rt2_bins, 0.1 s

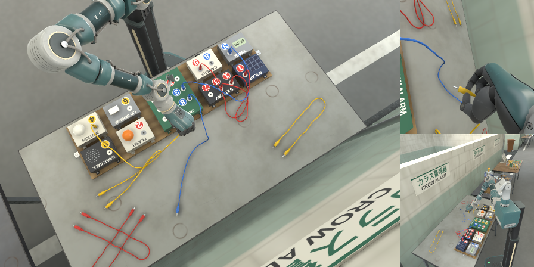R 342 -457 153, 3 -38 -92, 100 8 0, 0, tips 18 35 106, 19 56 108, 7 45 63, -10 43 56, -22 41 51. Base. Camera 512 -670 1187, -9 22 -97, 91 40 0

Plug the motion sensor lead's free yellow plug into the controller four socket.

0 116 132 127 115 125 143 255 129 130 127 129 126 127 128 128 128 128 128 128 128 128 128 128 128 128
